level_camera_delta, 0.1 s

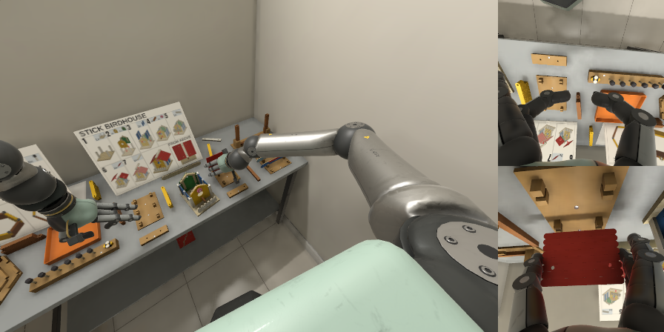R -124 612 570, -38 72 58, -83 0 -55, 112, tips 0 -68 148, 23 74 147, 0 62 149, -23 74 147. L -439 519 208, 0 100 0, -83 0 -56, 28, tips 0 24 129, 23 -103 129, 0 -22 130, -23 -101 131. Base. Camera 682, 0 74 67, 100 0 0

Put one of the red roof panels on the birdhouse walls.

R498474498497503500484t500504501i500500500m500496501r500499500 L500500500500500500501t500501500i500501501m500500500r500498498 B500500500
